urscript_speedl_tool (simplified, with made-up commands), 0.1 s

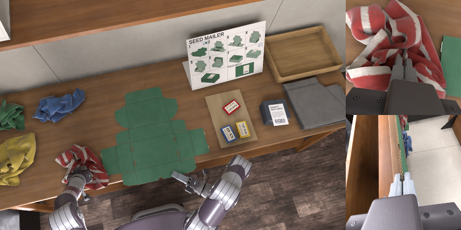R 6 1389 232, -89 0 45, -1 -100 -1, 6. L -438 1356 249, -12 83 54, 98 -1 22, 6. Base. Camera 1390, 0 93 37, 100 0 0

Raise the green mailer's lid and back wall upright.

right: speedl(in_tool([0.000, 0.000, 0.000, 0.00, 0.00, 0.00]), a=5)
right: rq_move(255)
left: speedl(in_tool([0.017, -0.018, -0.007, 0.00, 0.00, 0.00]), a=5)
left: rq_move(236)
set_base([0.000, 0.000, 0.00])
